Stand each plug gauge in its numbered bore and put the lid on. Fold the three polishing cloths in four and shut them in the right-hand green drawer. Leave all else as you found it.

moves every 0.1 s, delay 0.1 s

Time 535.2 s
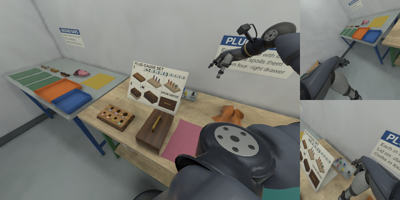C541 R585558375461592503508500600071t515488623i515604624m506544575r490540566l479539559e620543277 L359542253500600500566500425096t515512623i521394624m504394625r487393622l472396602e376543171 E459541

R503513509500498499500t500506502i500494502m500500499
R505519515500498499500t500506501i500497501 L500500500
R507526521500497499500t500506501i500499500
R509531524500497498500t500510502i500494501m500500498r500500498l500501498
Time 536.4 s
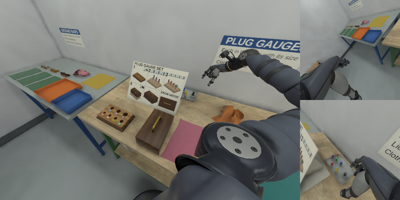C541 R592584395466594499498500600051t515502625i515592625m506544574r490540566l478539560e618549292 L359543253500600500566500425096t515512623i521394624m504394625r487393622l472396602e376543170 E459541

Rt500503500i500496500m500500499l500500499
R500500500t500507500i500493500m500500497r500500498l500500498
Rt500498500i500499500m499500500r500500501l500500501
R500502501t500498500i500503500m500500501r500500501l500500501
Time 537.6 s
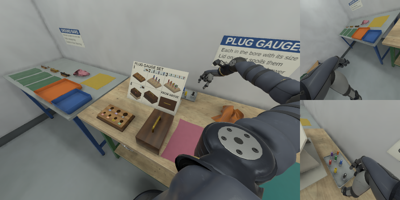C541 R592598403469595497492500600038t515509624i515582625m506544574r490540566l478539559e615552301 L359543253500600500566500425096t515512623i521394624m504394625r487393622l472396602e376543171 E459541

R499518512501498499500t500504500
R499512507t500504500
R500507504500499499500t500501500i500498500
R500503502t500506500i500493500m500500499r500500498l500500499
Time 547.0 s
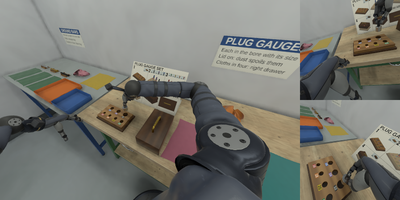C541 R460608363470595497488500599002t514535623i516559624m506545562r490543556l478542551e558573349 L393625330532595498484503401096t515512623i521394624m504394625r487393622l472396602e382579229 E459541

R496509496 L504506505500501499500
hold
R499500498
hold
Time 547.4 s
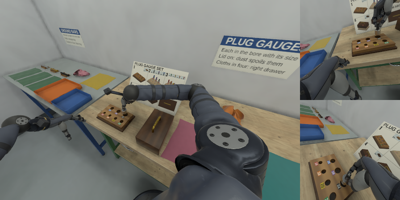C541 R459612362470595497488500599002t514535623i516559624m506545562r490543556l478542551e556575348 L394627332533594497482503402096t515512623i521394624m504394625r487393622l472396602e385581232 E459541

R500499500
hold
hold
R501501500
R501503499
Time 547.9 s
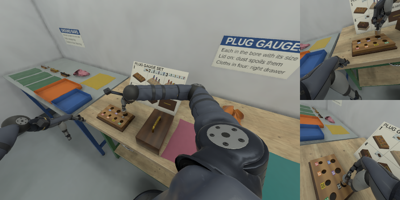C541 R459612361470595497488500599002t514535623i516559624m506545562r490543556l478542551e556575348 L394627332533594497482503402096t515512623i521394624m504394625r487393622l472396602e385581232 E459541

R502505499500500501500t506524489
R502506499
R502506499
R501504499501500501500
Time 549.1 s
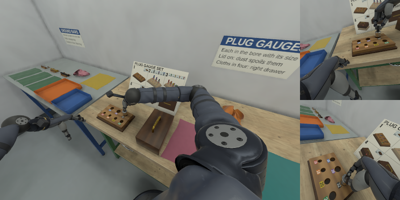C541 R460615361469595498488499599002t516535623i516559624m506545562r490543556l478542551e558577348 L394627332533594497482503402096t515512623i521394624m504394625r487393622l472396602e385581232 E459541

R499500499504500499500
R500501499503500499500
R500502499
R501504499
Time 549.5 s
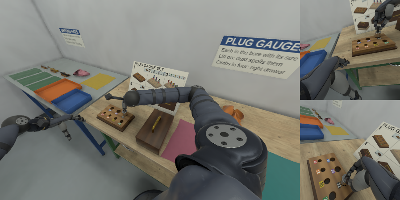C541 R459616361470596502488494599002t516535623i516559624m506545562r490543556l478542551e557577348 L394627332533594497482503402096t515512623i521394624m504394625r487393622l472396602e385581232 E459541

R500504500
R500504500
R500503500
R501503499
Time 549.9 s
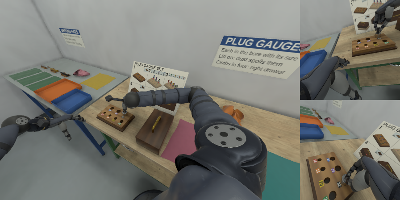C541 R459618361471596503488494599002t516535623i516559624m506545562r490543556l478542551e557578347 L394627332533594497482503402096t515512623i521394624m504394625r487393622l472396602e385581232 E459541

R501503499
hold
hold
Rt502524490i505475488
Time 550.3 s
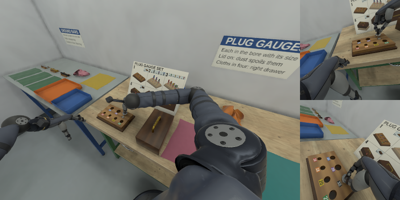C541 R460619361471596503488494599002t516535623i516559624m506545562r490543556l478542551e557579347 L394627332533594497482503402096t515512623i521394624m504394625r487393622l472396602e385581232 E459541

hold
R500499500
R500501500
R500502500
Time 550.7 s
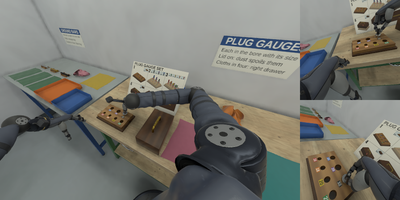C541 R460619361471596503488494599002t515535623i516559624m506545562r490543556l478542551e557579347 L394627332533594497482503402096t515512623i521394624m504394625r487393622l472396602e385581232 E459541

R500503500
R500504500
R500505499
R500504499e500498501
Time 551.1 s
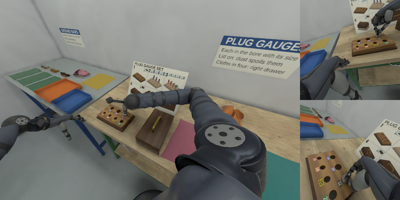C541 R459621361471596503488494599002t515535623i516559624m506545562r490543556l478542551e557579347 L394627332533594497482503402096t515512623i521394624m504394625r487393622l472396602e385581232 E459541

R500503500
R501504500
hold
hold
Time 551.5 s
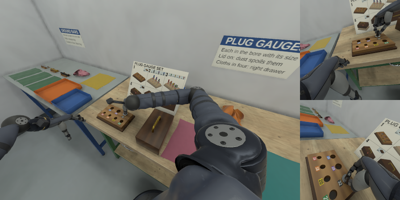C541 R459622361470595503488493599002t515535623i516559624m506545562r490543556l478542551e557579347 L394627332533594497482503402096t515512623i521394624m504394625r487393622l472396602e384581233 E459541

hold
R500502500t502519493i504479491
Rt501513495i502485494
Rt501505499i501495499
R500501500t500499500i500501500
R500500500t500498500i500502500
R500499500t500497500i500503500
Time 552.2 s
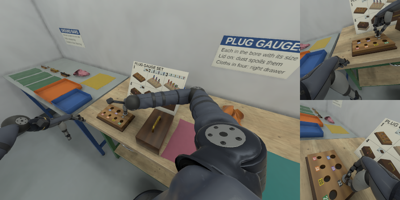C541 R459622361470595503488494599005t515533623i516561625m506545562r490543556l478542551e557579347 L394627332533594497482503402096t515512623i521394624m504394625r487393622l472396602e384581232 E459541

Rt500496500i500504500
Rt500492500i499508500m500498504r500498504l501498502
Rt500493501i499506501m500499504r500499504l500499503
Rm500499508r500498507l501498506
Rt500497501i500502501m500499507l500499504
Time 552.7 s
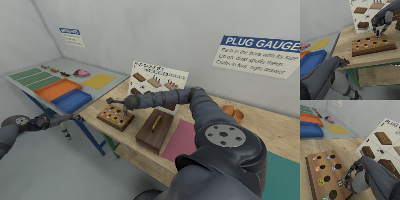C541 R459621361471596503488494599014t515526624i515568625m506544565r490541559l478540553e557579347 L394627332533594497482503402096t515512623i521394624m504394625r487393622l472396602e385581232 E459541

R500497500i500501500m500498505r500500504
R500492500m500499503r500500502l500500502
R500484500m500500502r500500502
R501478500
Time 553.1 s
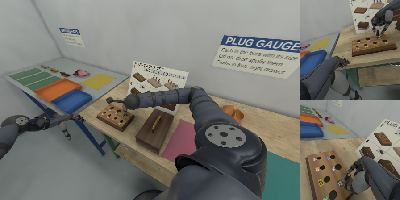C541 R459620361470595503488494599018t515523625i515570626m506542572r490541564l478539557e557578347 L394627332533594497482503402096t515512623i521394624m504394625r487393622l472396602e385581232 E459541

R507475501m500501501r500500502l500500502
R514476503499501500500m500501501
R525478506498502501500
R535480509498502502500
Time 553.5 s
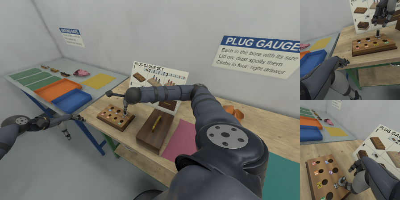C541 R462610362470595502489494599018t515523625i515570626m507543574r490541566l478539559e560574348 L394627332533594497482503402096t515512623i521394624m504394625r487393622l472396602e385581232 E459541

R541481509498502503500
R542481509498502503500
R542481510498502502500
R542481510498502502500
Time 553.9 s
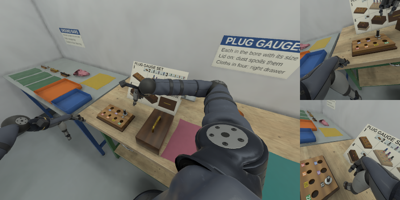C541 R478602366467594501492496600018t515523625i515570626m507543574r490541566l478539560e577567343 L394627332533594497482503402096t515512623i521394624m504394625r487393622l472396602e384581232 E459541

R542481509498503503500
R543481508498503503500
R545484506498502502500
R545486503498502502500
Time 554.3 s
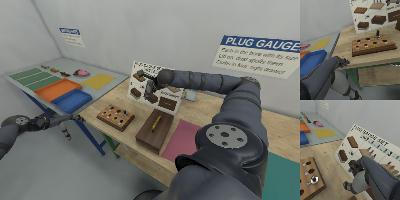C541 R496594369463593500496499600018t515523625i515570626m507543574r490541566l478539560e595556331 L394627332533594497482503402096t515512623i521394624m504394625r487393622l472396602e385581232 E459541

R546489498e533476456
R546491495
R546494491
R546497488
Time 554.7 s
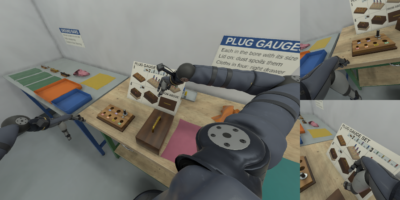C541 R516589369461592499498500600018t515523625i515570626m507543574r490541566l478539560e609546312 L394627332533594497482503402096t515512623i521394624m504394625r487393622l472396602e385581232 E459541

R546498487
R545498488e514488447
R546499490
R547500494
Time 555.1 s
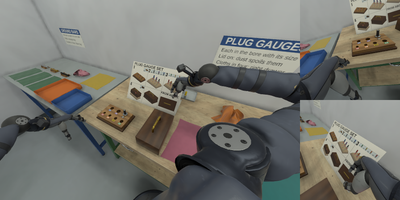C541 R535588364462592499498500600018t515523625i515570626m507543574r490541566l478539560e617538289 L394627332533594497482503402096t515512623i521394624m504394625r487393622l472396602e385581233 E459541

R547502500500499502500
R546504507500498503500e504512474
R545506514500497504500
R544508518499496505500
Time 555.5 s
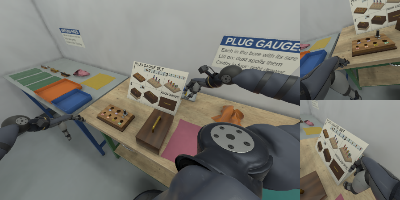C541 R555588364459591499497500600018t515523625i515570626m507543574r490541566l478539560e620538273 L394627332533594497482503402096t515512623i521394624m504394625r487393622l472396602e385581233 E459541

R543509522499496505500
R541509524500496504500
R537510526500496504500
R533512529500497505500
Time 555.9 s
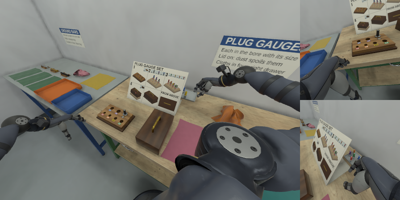C541 R573592372452588495491501600018t515523625i515570626m507543574r490541566l478539560e621549274 L394627332533594497482503402096t515512623i521394624m504394625r487393622l472396602e384581232 E459541

R526514531500498503500
R520515533
R515515534
R511515535
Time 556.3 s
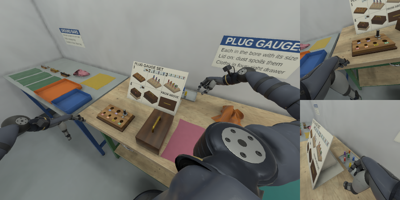C541 R585597385448585493488500599018t515523625i515570626m507543574r490541566l478540560e620556285 L394627332533594497482503402096t515512623i521394624m504394625r487393622l472396602e384581232 E459541

R508516536
R507517536
R506517536
R504516536
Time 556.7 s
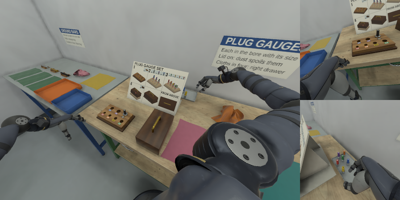C541 R589604401448585493488501599018t515523625i515570626m507543574r490541566l478540560e615558301 L394627332533594497482503402096t515512623i521394624m504394625r487393622l472396602e384581232 E459541

R498514533
R493512529
R488509525
R484507522
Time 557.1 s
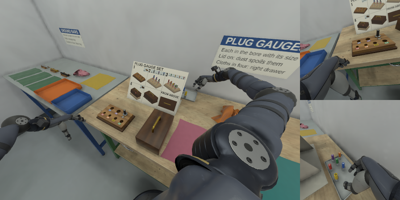C542 R589611415448585493488501599018t515523625i515570626m507543574r490541566l478540560e607558317 L394627332533594497482503402096t515512623i521394624m504394625r487393622l472396602e384581232 E459541

R481507521
R480507520
R480506518
R482505516
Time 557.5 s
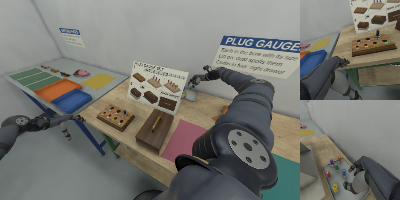C541 R581614424448585493488500599018t515523625i515570626m507543574r490541566l478540560e598557328 L394627332533594497482503402096t515512623i521394624m504394625r487393622l472396602e384581232 E459541

R487503512
R492502507
R496501503
hold
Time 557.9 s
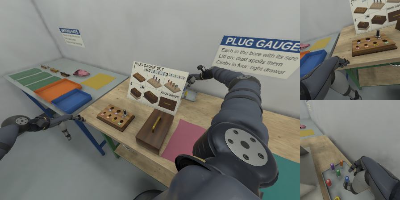C541 R576615429449585493488500599018t515523625i515570626m507543574r490541566l478540560e592556333 L394627332533594497482503402096t515512623i521394624m504394625r487393622l472396602e385581232 E459541

hold
hold
R500502500
R500505500
R500509500
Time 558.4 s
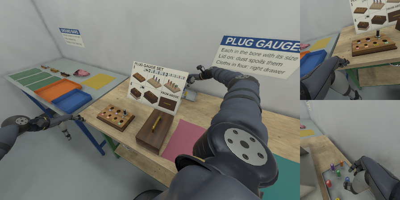C541 R575616430449586494488500599018t515523625i515570626m507543574r490541566l478540560e592556334 L394627332533594497482503402096t515512623i521394624m504394625r487393622l472396602e385581232 E459541

R500511500
R499511500
R499511500
R499509500
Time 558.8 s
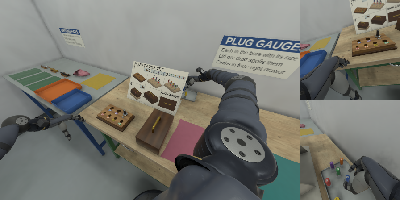C541 R575620430448585494488500599018t515523625i515570626m507543574r490541566l478540560e590558335 L394627332533594497482503402096t515512623i521394624m504394625r487393622l472396602e385581232 E459541

R500507499
R500504499
hold
R500499500500500501500
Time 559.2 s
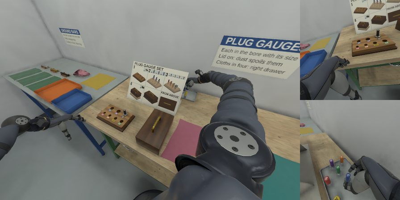C541 R575623430449586494488500599018t515523625i515570626m507543574r490541566l478539560e590560335 L394627332533594497482503402096t515512623i521394624m504394625r487393622l472396602e385581232 E459541

hold
hold
Rt500505500i500495500
Rt500506500i500494500
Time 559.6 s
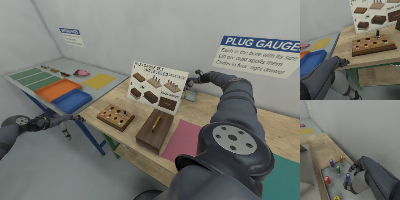C541 R575623430448585494488500599018t515523625i515570626m507543574r490541566l478540560e589560335 L394627332533594497482503402096t515512623i521394624m504394625r487393622l472396602e385581232 E459541

Rt500506500i500494500
Rt500505500i500494500
Rt500505500i500494500
Rt500505500i501494500
